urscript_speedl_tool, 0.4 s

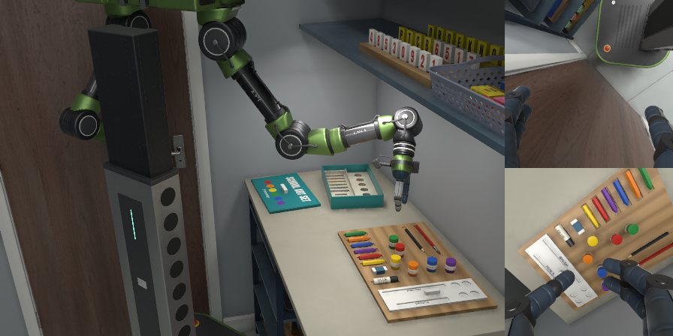R 401 755 1402, 0 100 0, 37 0 93, 32, tips 0 -25 146, 12 24 147, -12 24 147. L -412 920 1933, 14 98 16, -62 21 -75, 126, tips 0 75 145, 12 -74 147, -12 -74 147. Base. Camera 1857, -2 41 91, 100 4 0

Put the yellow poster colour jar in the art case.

speedl(in_tool([0.000, 0.006, 0.000, 0.00, 0.00, 0.00]), a=5) # right
rq_move(190) # right
set_thumb([0.000, 0.000, 0.000]) # right
set_index([0.000, 0.000, 0.000]) # right
set_middle([0.000, 0.000, 0.000]) # right
speedl(in_tool([-0.001, -0.004, 0.002, 0.00, 0.00, 0.00]), a=5) # left
rq_move(0) # left
set_thumb([0.000, 0.000, 0.000]) # left
set_index([0.000, 0.000, 0.000]) # left
set_middle([0.000, 0.000, 0.000]) # left
set_base([0.001, 0.000, 0.000])
